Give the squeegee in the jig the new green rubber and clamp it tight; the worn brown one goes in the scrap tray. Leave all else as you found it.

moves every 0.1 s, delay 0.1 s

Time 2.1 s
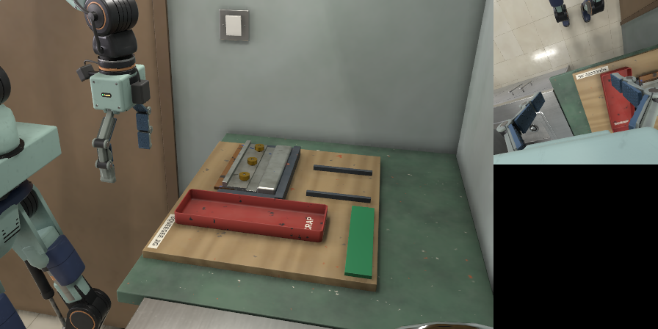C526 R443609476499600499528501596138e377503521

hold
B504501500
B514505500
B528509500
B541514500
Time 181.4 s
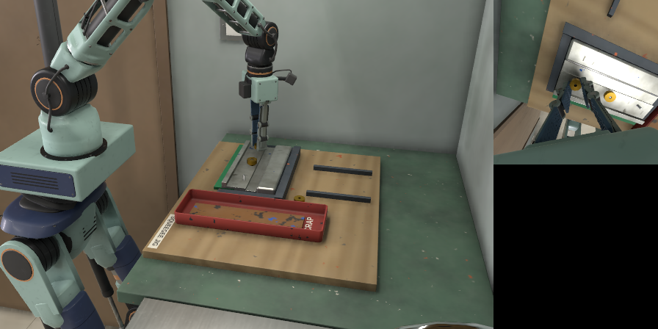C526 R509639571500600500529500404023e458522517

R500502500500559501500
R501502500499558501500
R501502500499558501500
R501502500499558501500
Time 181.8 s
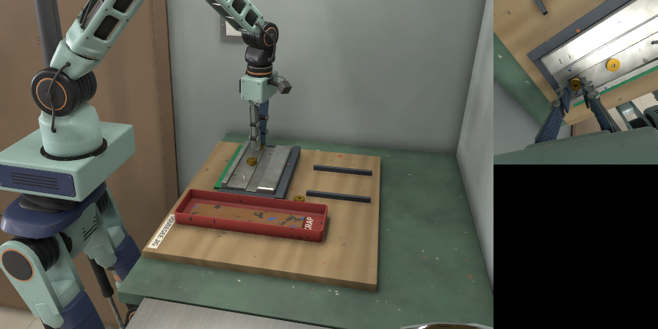C526 R509639571500600501444501417023e455518526

R501502499499559501500
R501502499499559501500
R501502499499559501500
R501502499499559501500
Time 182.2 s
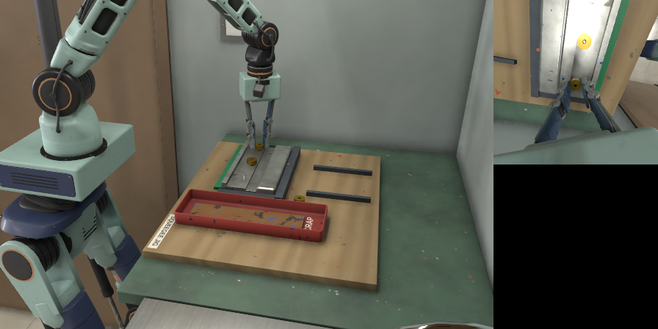C526 R509640571500600501400500490023e452515533

R500502499499559501500
R500502499500558501500
R500501499500559501500
R500501499500559501500
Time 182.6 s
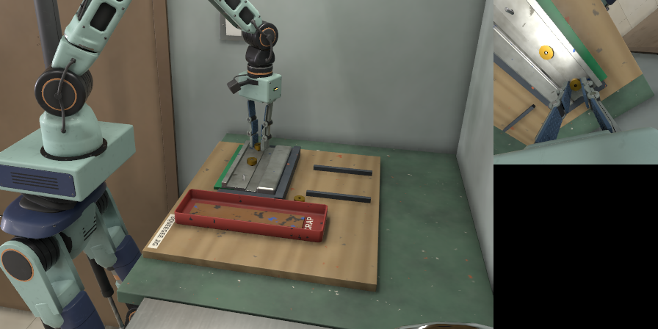C526 R509640571501600500430500571023e449514540

R500501499500558501500
R500501499500558501500
R500501499500558501500
R500501499500558501500
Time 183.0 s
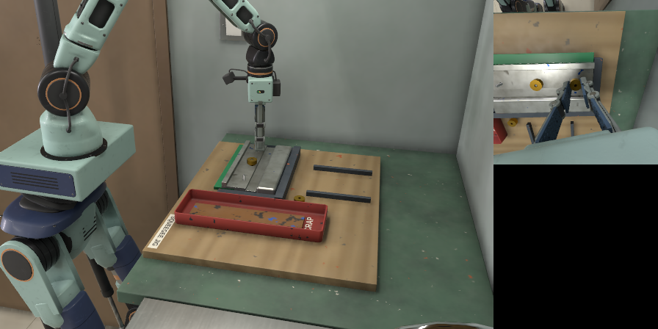C526 R509640571501600500511500599023e447513546

R500501499500559501500
R499501500500558501500
R499501500500559501500
R499501500500559501500
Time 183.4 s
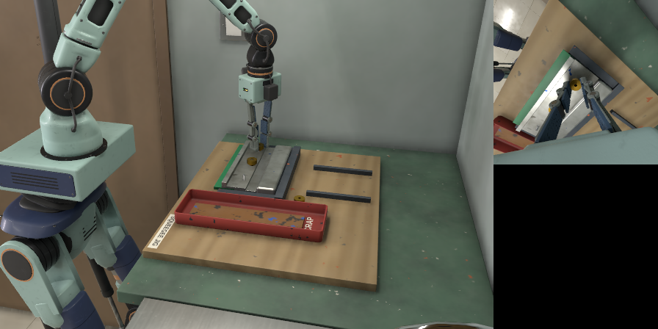C526 R509640571500600500584500555023e445513551

R500501500500559501500
R500501500500559501500
R500501500499558501500
R500501500500558501500
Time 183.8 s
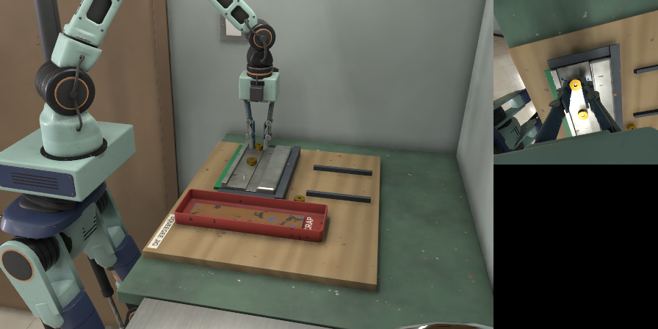C526 R509640571500600501595500470023e442514557

R500501500500558501500
R500501500500554501500
R501501500500534501500
R501501500500512500500
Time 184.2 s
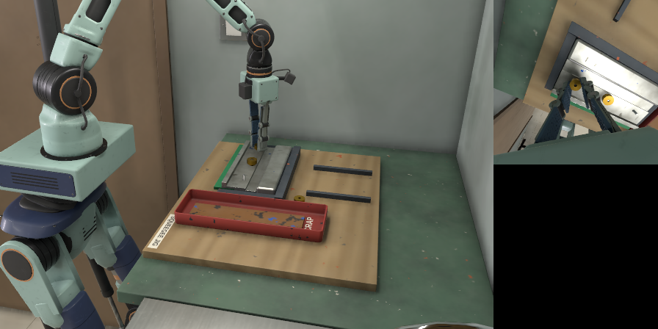C526 R509640571500600500539500408023e440515564

hold
hold
R501501500500500500511
hold
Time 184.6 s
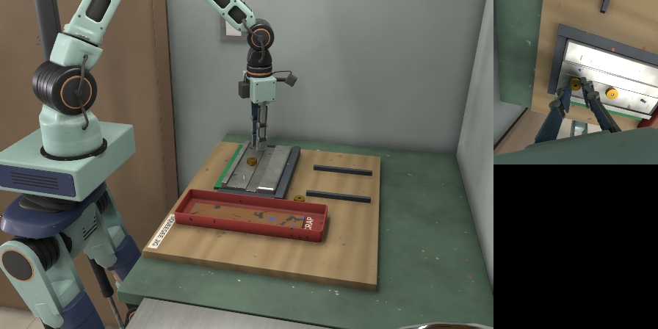C526 R509640571500600500529500404023e440515565

hold
hold
R499500500500495500500
R499500500500475500500
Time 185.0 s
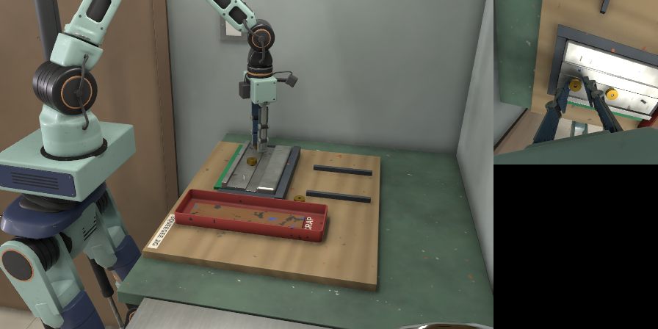C526 R509640571500600500529500404034e440515565

R500500500500454500500
R501500500500444499500
R501499500500442499500
R500499500500441500500
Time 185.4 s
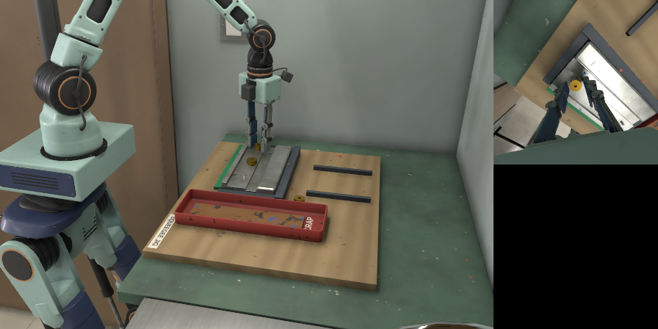C526 R509640571500600500577500436034e442514561

R500500500500441500500
R500501500500441500500
R500500500500442500500
R500499500500441500500
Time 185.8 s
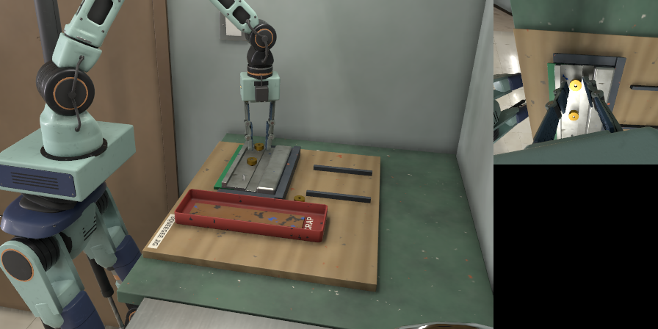C526 R509640571500600500598500519034e444514554

R500500500501442500500
R500500500501441500500
R500500500500441499500
R500500500500442499500
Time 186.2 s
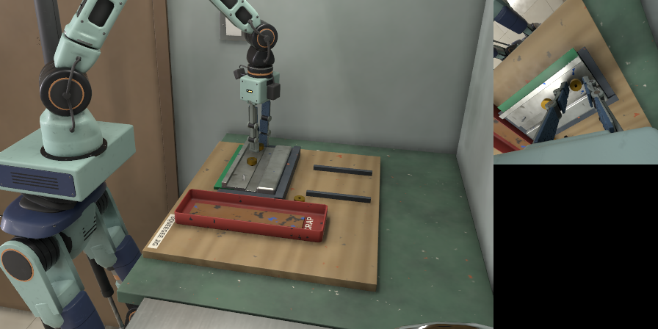C526 R509640571500600500547500588034e446513548

R500500500500442500500
R500500500500442500500
R500500500500442500500
R499500500500442500500
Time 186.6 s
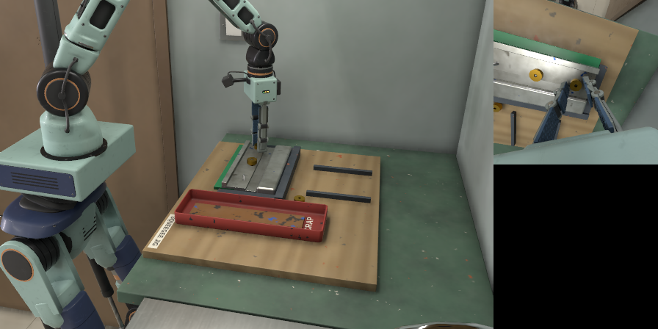C526 R509640571500600500462500593034e448514542

R500500500500441500500
R500500500500441500500
R500500500501442500500e505502488
R500500500501442500500
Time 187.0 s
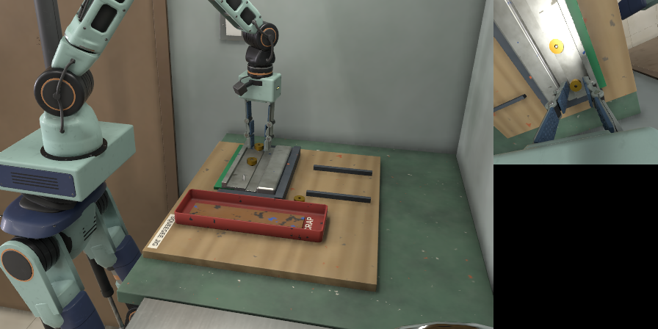C526 R509640571500600500404500529034e451515536

R500500500500442499500
R500500500500441499500
R500500499500441500500
R500500499500441500500
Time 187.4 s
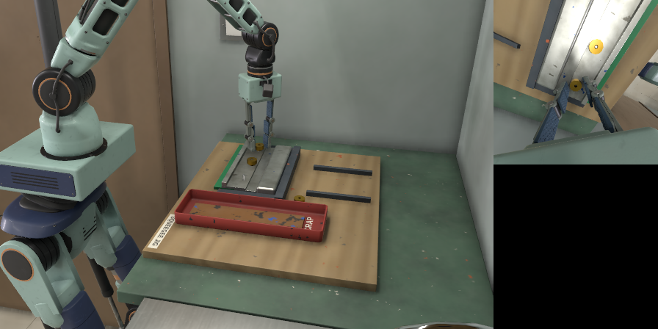C526 R509640571500600500417500445034e453516530

R500500500501442500500
R500500500501441500500
R500500500501442499500
R500500500500442499500
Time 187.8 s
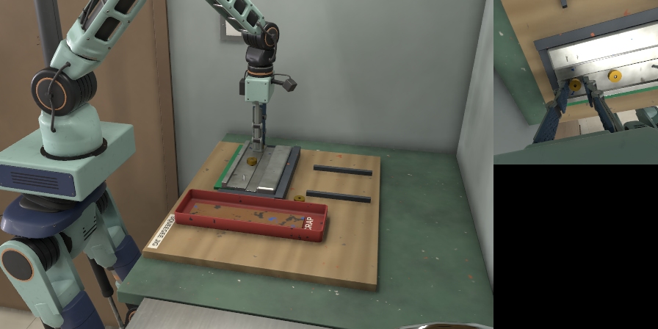C526 R509640571500600500491500400034e456520522

R500500500500445500500
R500500500500466500500
R500501500
hold
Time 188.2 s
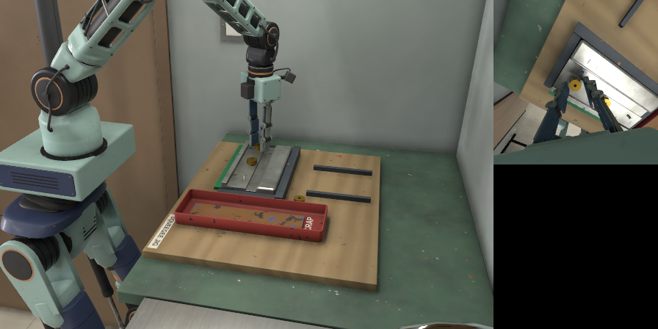C526 R510640571500600500559500420034e459523516

hold
R500500500500500500481
hold
hold
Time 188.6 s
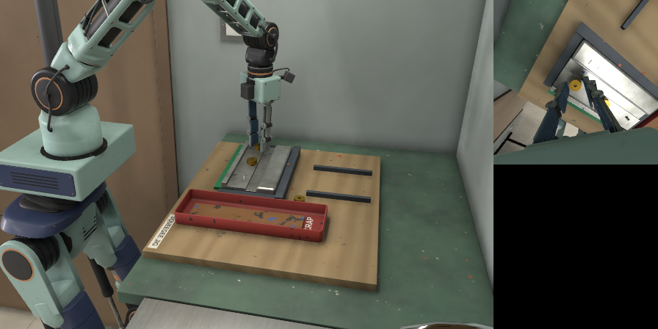C526 R509640571500600500560500420033e460524516

hold
hold
hold
R501500500500504500500
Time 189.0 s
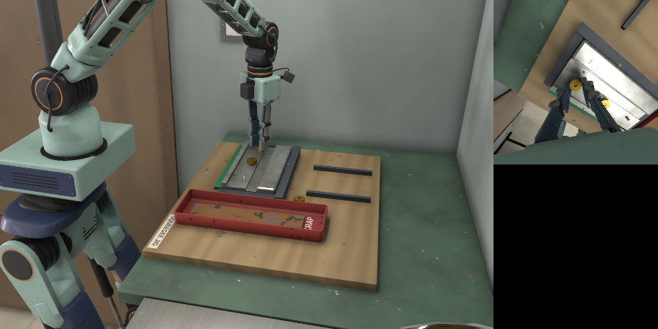C526 R509640571500600500561500420025e459523516

R500500500500525500500
R500500500500547500500
R500501500500557501500
R500501500500558501500
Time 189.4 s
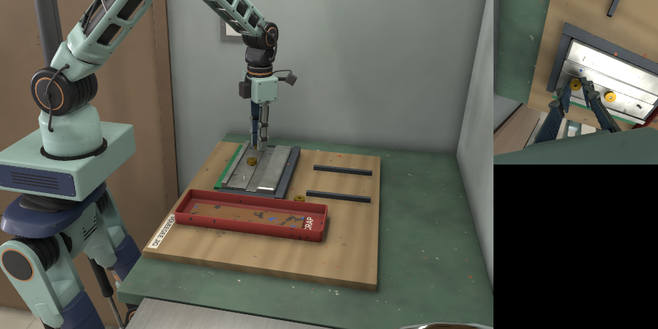C526 R509640571500600500528500404025e458521519

R500501500500559501500
R500501500499559501500
R500501500499559501500
R500501500499559500500
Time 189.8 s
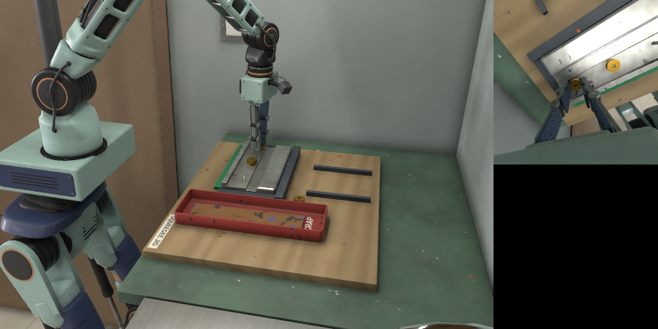C526 R509640571500600500444500417025e454518527

R500501500499559500500
R500501500499559501500
R500501500500558501500
R500501500500558501500
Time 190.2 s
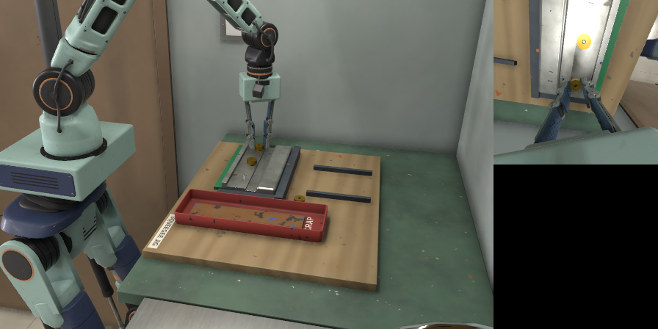C526 R509640571501600500400501492025e451515534

R500501500500559501500
R500501500500559502500
R500501500500558502500
R500501500500558501500
